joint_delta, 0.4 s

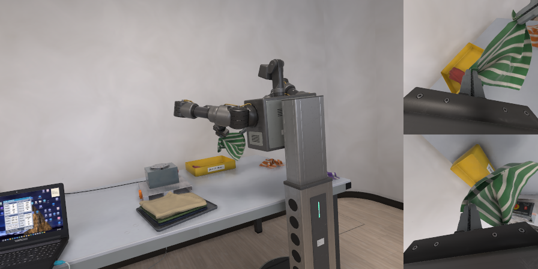R joints 118 17 -121 129 -48 -49 -53, 557 -58 317, 77 35 -54, -64 53 -56, 3. L joints 104 35 -102 133 -57 -48 -70, 558 121 317, 77 -34 -54, -64 -49 -59, 3. Torso joints 763. Base. Camera -990 899 545, 92 -37 -12, -38 -92 -11

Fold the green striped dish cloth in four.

R503498497501493502507501 L504497496500491498511497 B500500500
